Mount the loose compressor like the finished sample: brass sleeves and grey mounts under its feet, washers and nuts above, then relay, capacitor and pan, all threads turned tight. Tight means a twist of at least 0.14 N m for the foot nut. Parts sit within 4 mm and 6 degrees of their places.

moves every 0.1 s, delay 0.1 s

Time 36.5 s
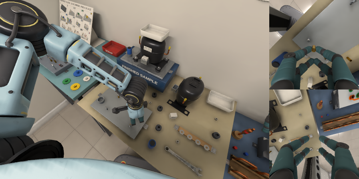C553 R608586278500600500562500422024t519480631i519520631m481520631r481480631e621543204 L499625305500600501479499598006t519510631i519488631m481494630r481506630e436530320

hold
hold
hold
hold
hold
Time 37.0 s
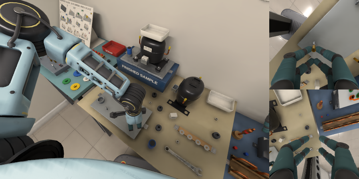C553 R608586278500600500562500422024t519480631i519520631m481520631r481480631e621543204 L498626301500600500484500599006t519510631i519488631m481494630r481506630e436530320

L499503500
L499506501
L499508501
L499508500
hold
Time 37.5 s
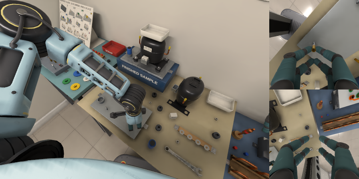C553 R608586278500600500562500422024t519480631i519520631m481520631r481480631e621543204 L498628301500600500484500599006t519510631i519488631m481494630r481506630e437531321

hold
L499501499
hold
hold
L499505499
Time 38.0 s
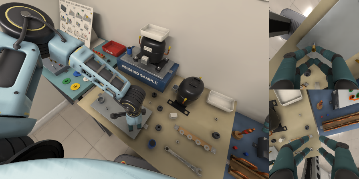C553 R608586278500600500562500422024t519480631i519520631m481520631r481480631e621543204 L498629301500600500484500599006t519510631i519488631m481494630r481506630e437532321

L499510499
L499516499
L498518499
L499516500
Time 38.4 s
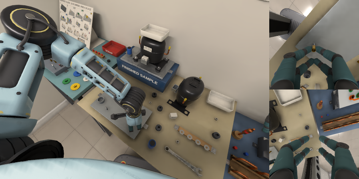C553 R608586278500600500562500422024t519480631i519520631m481520631r481480631e621543204 L498631301500600500484500599006t519510631i519488631m481494630r481506630e438534321

L499511500
L499507499
hold
hold
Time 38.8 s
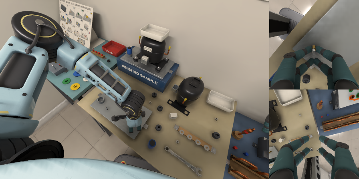C553 R608586278500600500562500422024t519480631i519520631m481520631r481480631e621543204 L498636301500600500484500599006t519510631i519488631m481494630r481506630e439537322

hold
L499499499t500496499i500508497m500505498r500494498
Lt500499499i500503499m500502499r500498499
Lt500501500i500499500m500499500r500501500
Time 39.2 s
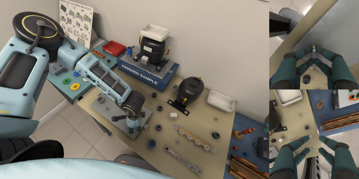C553 R608586278500600500562500422024t519480631i519520631m481520631r481480631e621543204 L498637301500600500484500599006t519510631i519488631m481494630r481506630e440537322

L499498500t500503500i500497500m500497500r500503500
L499490500t500505500i500495500m500495500r500505500
L500479503500502500500t500509500i500490500m500489500r500511500
L503470517500509500500t500506500i500494500r500511500
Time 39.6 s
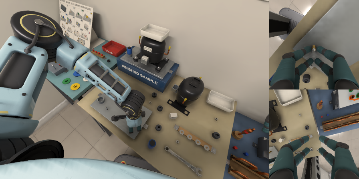C553 R608586278500600500562500422024t519480631i519520631m481520631r481480631e621543204 L498635301500600500484500599014t519515631i519484631m481490630r481510630e439536322

L507467534500517500500i500497500m500492500
L512475551500525500500t500501500m500496501r500504501
L515485563500530500500
L516494569500533500500
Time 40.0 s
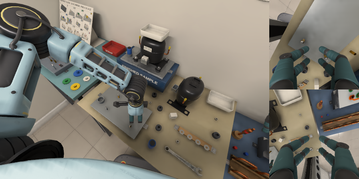C553 R608586278500600500562500422024t519480631i519520631m481520631r481480631e621543204 L501626312500600500503500600024t519520631i519480631m481481631r481519631e435532321

L516498571500535500500
L516502571501536500500e517517505
L515505567501535499500e521520505
L511513551501526499500e520520504
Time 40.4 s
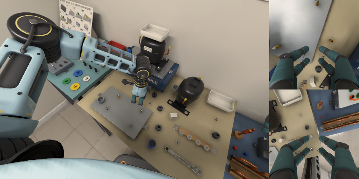C553 R608586278500600500562500422024t519480631i519520631m481520631r481480631e621543203 L507625334499600499540501592024t519520631i519480631m481480631r481520631e438537322

L507520532501516499500
L503518515
L500512505
L499505501
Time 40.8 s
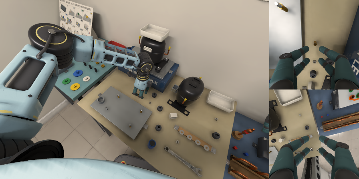C553 R608586278500600500562500422024t519480631i519520631m481520631r481480631e621543203 L509631345500600499556501583024t519520631i519480631m481480631r481520631e443543323

hold
hold
hold
L499509500
L499518500
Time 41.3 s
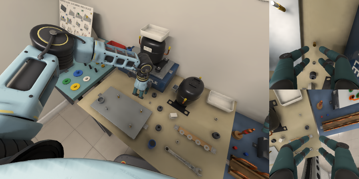C553 R608586278500600500562500422024t519480631i519520631m481520631r481480631e621543203 L509632345500600500556500583024t519520631i519480631m481480631r481520631e443544323

L499523501
L499522500
L499515500
hold
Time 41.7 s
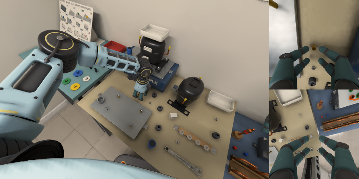C553 R608586278500600500562500422024t519480631i519520631m481520631r481480631e621543203 L509638346500600499556501583024t519520631i519480631m481480631r481520631e445547323

hold
hold
hold
Lt500496500i500505500m500506500r500494500
hold
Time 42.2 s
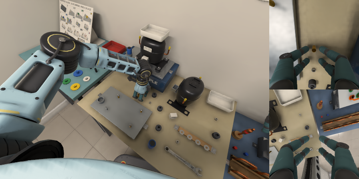C553 R608586278500600500562500422024t519480631i519520631m481520631r481480631e621543203 L509640346500600500556500583024t519520631i519480631m481480631r481520631e445548323

Lt500496500i500505500m500506500r500494500
Lt500496500i500505500m500506500r500494500
Lt500496500i500505500m500506500r500494500
Lt500496500i500505500m500506500r500494500
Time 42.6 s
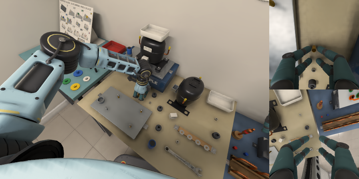C553 R608586278500600500562500422024t519480631i519520631m481520631r481480631e621543203 L509640346500600500556500583014t519515631i519485631m481487631r481513631e445548323

Lt500495500i500505500m500506500r500494500
Lt500499500i500501500r500496500
Lt500497499i500505498m500505498r500495498
Lt500495497i500511495m500509495r500491495
